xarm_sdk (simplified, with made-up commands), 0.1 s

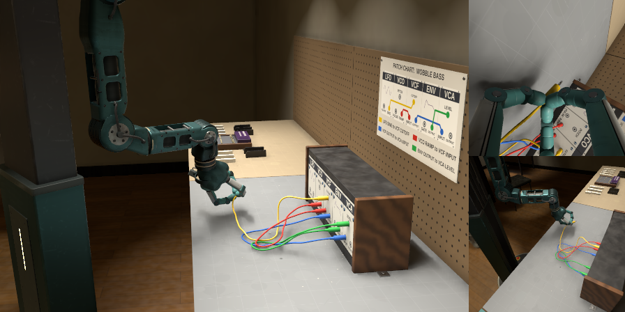R 444 -21 56, 71 -11 -70, 63 -35 69, 2, tips 0 -11 135, 6 3 133, -10 6 135. Base. Camera -482 -1096 576, 62 73 -27, 76 -65 -2
arm.set_servo_cartesian([444.4, -20.7, 56.1, 135.1, -10.4, 70.7])
arm.set_gripper_position(14)
arm.move_thumb(0.0, -10.8, 135.5)
arm.move_index(5.6, 3.2, 132.8)
arm.move_middle(-9.7, 5.6, 135.3)
base.move(0.0, 0.0, 0.0)

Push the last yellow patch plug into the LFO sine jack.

arm.set_servo_cartesian([473.3, -42.7, 57.6, 134.3, -15.1, 57.1])
arm.set_gripper_position(0)
arm.move_thumb(0.0, -7.6, 133.3)
arm.move_index(4.7, 2.3, 132.3)
arm.move_middle(-5.3, 3.2, 132.2)
base.move(0.1, 0.0, 0.0)
